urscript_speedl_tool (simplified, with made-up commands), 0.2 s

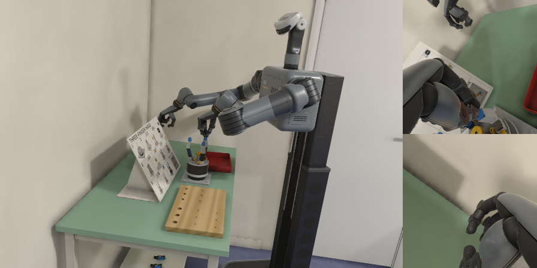R -163 509 1792, 1 100 0, -99 1 16, 7, tips 17 30 107, 25 63 109, 6 44 75, -13 40 67. L 62 456 1533, -3 100 -5, 80 -1 -60, 0, tips 17 -43 123, 24 -52 125, 6 -49 123, -13 -40 63. Base. Camera 679, 2 29 96, 100 -8 0

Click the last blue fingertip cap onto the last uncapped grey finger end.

right: speedl(in_tool([0.000, 0.000, 0.000, 0.00, 0.00, 0.00]), a=5)
right: rq_move(237)
right: set_thumb([0.000, 0.000, 0.000])
right: set_index([0.000, 0.000, 0.000])
right: set_middle([0.000, 0.000, 0.000])
right: set_ring([0.000, 0.000, 0.000])
left: speedl(in_tool([0.001, 0.002, 0.030, 0.00, 0.00, 0.00]), a=5)
left: rq_move(255)
left: set_thumb([-0.005, 0.040, 0.019])
left: set_index([0.005, -0.021, 0.011])
left: set_middle([0.000, -0.009, 0.013])
left: set_ring([0.000, 0.000, -0.006])
set_base([0.000, 0.000, 0.00])
